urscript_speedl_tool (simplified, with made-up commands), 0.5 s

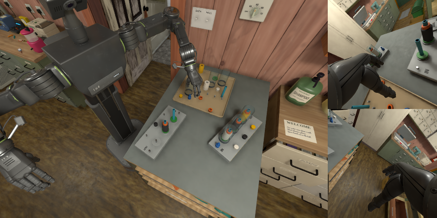R -402 477 111, 0 100 0, 75 0 -67, 81, tips 13 -10 103, 18 89 104, 3 90 105, -11 90 102, -24 88 86. L 133 616 562, 1 100 -2, -45 2 89, 74, tips 13 4 105, 20 -83 106, 5 -83 106, -8 -34 55, -18 -33 50. Base. Camera 1651, -3 81 58, 100 4 0

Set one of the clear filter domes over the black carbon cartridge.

right: speedl(in_tool([0.001, 0.000, 0.000, 0.00, 0.00, 0.00]), a=5)
right: rq_move(0)
right: set_thumb([0.000, 0.000, 0.000])
right: set_index([0.000, 0.000, 0.000])
right: set_middle([0.000, 0.000, 0.000])
right: set_ring([0.000, 0.000, 0.000])
right: set_little([0.000, 0.000, 0.000])
left: speedl(in_tool([-0.218, 0.075, 0.001, -0.02, 0.00, -0.46]), a=5)
left: rq_move(21)
left: set_thumb([0.000, 0.000, 0.000])
left: set_index([0.000, 0.000, 0.000])
left: set_middle([0.000, 0.000, 0.000])
left: set_ring([0.000, 0.000, 0.000])
left: set_little([0.000, 0.000, 0.000])
set_base([0.000, 0.000, 0.000])
